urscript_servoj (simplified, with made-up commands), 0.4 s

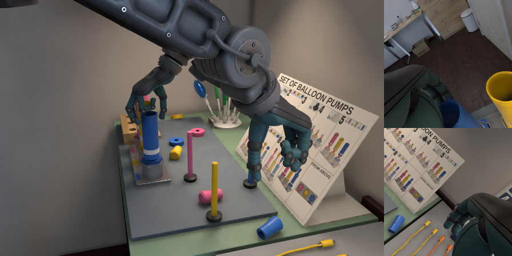R joints 54 90 -85 103 82 -23 0, 464 -488 1015, 0 -1 -100, 97 26 0, 59, tips 15 10 124, 24 84 125, 6 84 125, -10 40 66. L joints 55 8 -87 81 92 -90 -102, 324 -62 965, 1 0 -100, 99 12 1, 54, tips 15 -12 124, 24 -81 125, 7 -81 125, -10 -40 65. Torso joints 532. Base. Camera 209 -912 1285, 25 89 -38, 96 -27 -1
right: servoj([0.9380, 1.5723, -1.4772, 1.7897, 1.4315, -0.3983, -0.0019])
right: rq_move(98)
right: set_thumb([0.015, 0.010, 0.124])
right: set_index([0.024, 0.084, 0.125])
right: set_middle([0.006, 0.084, 0.125])
right: set_ring([-0.010, 0.040, 0.066])
left: servoj([0.9612, 0.1377, -1.5125, 1.4122, 1.6038, -1.5652, -1.7717])
left: rq_move(111)
left: set_thumb([0.015, -0.012, 0.124])
left: set_index([0.024, -0.081, 0.125])
left: set_middle([0.007, -0.081, 0.125])
left: set_ring([-0.010, -0.040, 0.065])
set_torso([0.532])
set_base([0.000, 0.000, 0.0000])

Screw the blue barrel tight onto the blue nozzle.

right: rq_move(97)
right: set_thumb([0.015, 0.009, 0.124])
left: servoj([0.8026, 0.4004, -1.3939, 1.7285, 1.3743, -1.1284, -0.9878])
left: set_thumb([0.015, -0.012, 0.125])
left: set_middle([0.007, -0.082, 0.125])
left: set_ring([-0.010, -0.040, 0.066])
